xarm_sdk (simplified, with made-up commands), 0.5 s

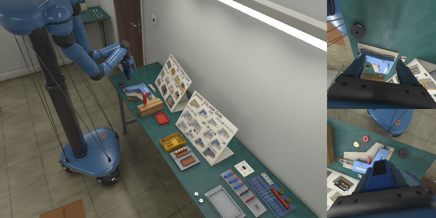R 400 137 204, 0 0 -100, -75 66 0, 46. L 422 260 133, 13 -37 -92, 94 33 0, 81. Base. Camera 403 -1487 1289, 13 72 -68, 99 -17 1
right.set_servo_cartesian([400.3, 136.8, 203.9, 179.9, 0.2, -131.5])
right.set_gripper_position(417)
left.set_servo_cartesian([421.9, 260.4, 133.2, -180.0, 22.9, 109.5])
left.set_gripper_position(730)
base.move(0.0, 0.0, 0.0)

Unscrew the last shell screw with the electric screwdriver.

right.set_servo_cartesian([400.9, 137.6, 202.5, 179.9, 0.2, -131.5])
right.set_gripper_position(327)
left.set_servo_cartesian([422.2, 260.6, 132.8, -179.9, 22.9, 109.6])
base.move(0.1, 0.0, 0.0)
